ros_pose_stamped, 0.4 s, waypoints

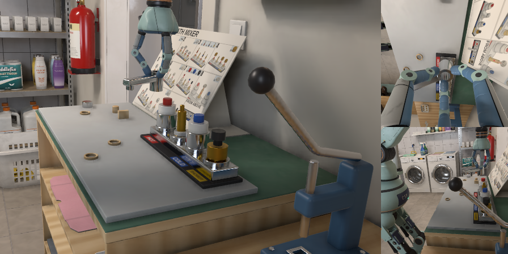R 580 22 176, -2 -2 -100, 91 -41 -2, 25, tips 0 -19 145, 19 11 146, -18 10 146. Base. Camera 239 -889 325, 42 86 -28, 91 -42 5
pose: {position: {x: 0.5800, y: 0.0216, z: 0.1759}, orientation: {x: 0.838, y: 0.545, z: -0.014, w: 0.000}}
gripper: {position: 0.0254}
thumb: {thumb_x: 0.0000, thumb_y: -0.0194, thumb_z: 0.1449}
index: {index_x: 0.0192, index_y: 0.0112, index_z: 0.1457}
middle: {middle_x: -0.0180, middle_y: 0.0098, middle_z: 0.1455}
base: {forward: 0.0000, left: 0.0000, turn_left: 0.000}

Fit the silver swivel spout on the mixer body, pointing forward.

pose: {position: {x: 0.5982, y: -0.1010, z: 0.1778}, orientation: {x: 0.947, y: 0.321, z: -0.027, w: -0.002}}
gripper: {position: 0.0106}
thumb: {thumb_x: 0.0000, thumb_y: 0.0088, thumb_z: 0.1271}
index: {index_x: -0.0194, index_y: -0.0093, index_z: 0.1147}
middle: {middle_x: 0.0210, middle_y: -0.0071, middle_z: 0.1155}
